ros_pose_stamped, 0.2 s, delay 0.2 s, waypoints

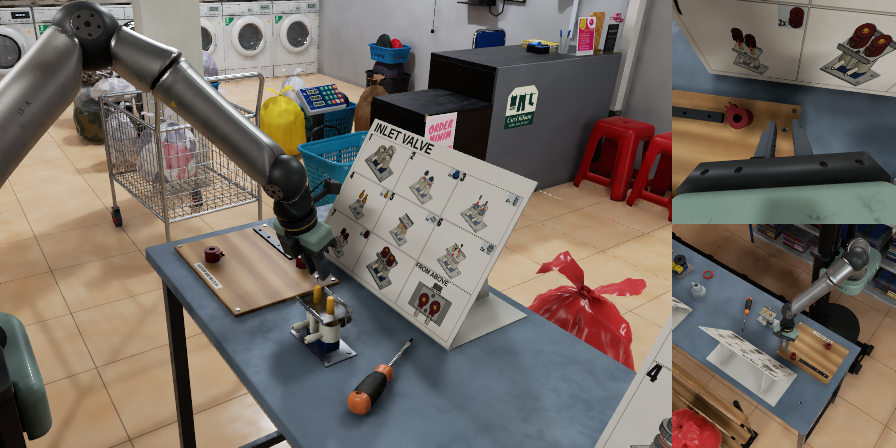R -2 -602 24, 8 -36 -93, -98 -21 0, 21. Base. Camera -825 -73 582, 74 -51 -43, -56 -83 3
pose: {position: {x: -0.0017, y: -0.6018, z: 0.0243}, orientation: {x: 0.764, y: -0.617, z: 0.149, w: 0.119}}
gripper: {position: 0.0208}
base: {forward: 0.0000, left: 0.0000, turn_left: 0.000}

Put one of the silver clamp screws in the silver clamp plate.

pose: {position: {x: -0.0015, y: -0.6017, z: 0.0202}, orientation: {x: 0.768, y: -0.613, z: 0.146, w: 0.117}}
gripper: {position: 0.0163}
base: {forward: 0.0003, left: 0.0000, turn_left: 0.000}
